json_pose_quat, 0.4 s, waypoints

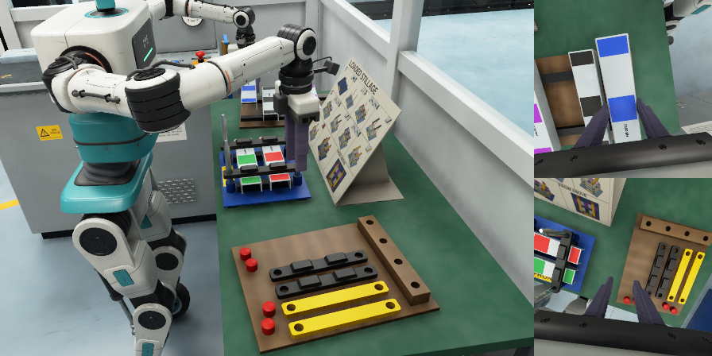R 500 -259 1037, 0 0 -100, 32 -95 0, 41. L 375 466 918, 0 0 -100, -100 -2 0, 56. Base. Camera 440 -1099 1539, -1 84 -55, 100 -2 -4
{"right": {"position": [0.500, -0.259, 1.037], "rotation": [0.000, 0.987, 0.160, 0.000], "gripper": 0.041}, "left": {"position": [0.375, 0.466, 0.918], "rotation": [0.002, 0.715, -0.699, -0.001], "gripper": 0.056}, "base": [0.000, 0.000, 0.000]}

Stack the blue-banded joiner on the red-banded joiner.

{"right": {"position": [0.500, -0.260, 1.037]}, "left": {"position": [0.383, 0.343, 0.989], "rotation": [0.002, 0.836, -0.548, -0.003], "gripper": 0.046}}
